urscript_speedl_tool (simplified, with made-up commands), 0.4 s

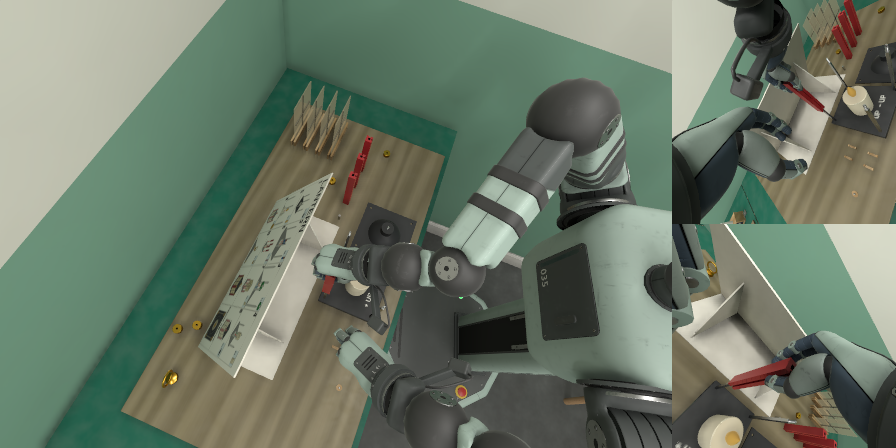R 42 628 154, 0 100 3, -93 -1 37, 13, tips 13 25 105, 20 51 106, 5 50 106, -8 36 47. L 88 590 14, -1 100 0, 68 0 -73, 39, tips 13 -14 104, 20 -66 105, 6 -66 105, -8 -34 55. Base. Camera 880, 8 92 38, 100 -8 0

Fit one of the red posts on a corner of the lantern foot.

right: speedl(in_tool([0.003, 0.000, 0.164, 0.00, 0.00, 0.00]), a=5)
right: rq_move(254)
right: set_thumb([0.000, 0.000, 0.000])
right: set_index([0.000, 0.000, 0.000])
right: set_middle([0.000, 0.000, 0.000])
right: set_ring([0.000, 0.000, 0.000])
left: speedl(in_tool([0.000, 0.000, 0.000, 0.00, 0.00, 0.00]), a=5)
left: rq_move(130)
left: set_thumb([0.000, 0.000, 0.000])
left: set_index([0.000, 0.000, 0.000])
left: set_middle([0.000, 0.000, 0.000])
left: set_ring([0.000, 0.000, 0.000])
set_base([0.000, 0.000, 0.000])
